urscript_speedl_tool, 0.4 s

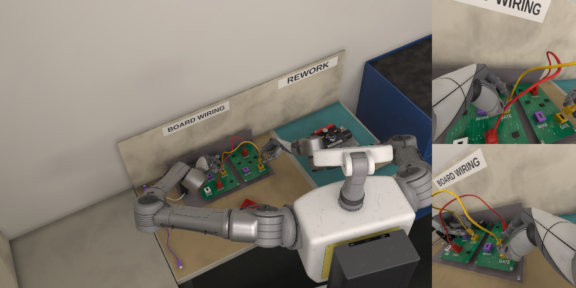R 43 1621 1290, -75 58 -32, -41 -2 91, 2, tips 17 38 133, 17 63 135, 7 49 68, -12 47 60. L -137 1618 1262, 62 71 34, 46 2 -89, 3, tips 16 -35 135, 22 -61 136, 7 -49 67, -12 -47 60. Base. Camera 1690, -7 76 65, 100 10 0

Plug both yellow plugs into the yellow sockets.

speedl(in_tool([-0.011, -0.005, 0.010, 0.02, 0.00, 0.03]), a=5) # right
rq_move(255) # right
set_thumb([0.000, 0.000, 0.000]) # right
set_index([0.000, 0.000, 0.000]) # right
set_middle([0.000, 0.000, 0.000]) # right
set_ring([0.000, 0.000, 0.000]) # right
speedl(in_tool([-0.008, -0.003, 0.011, -0.03, -0.05, -0.03]), a=5) # left
rq_move(255) # left
set_thumb([0.000, 0.000, 0.000]) # left
set_index([0.000, 0.000, 0.000]) # left
set_middle([0.000, 0.000, 0.000]) # left
set_ring([0.000, 0.000, 0.000]) # left
set_base([0.000, 0.000, 0.000])
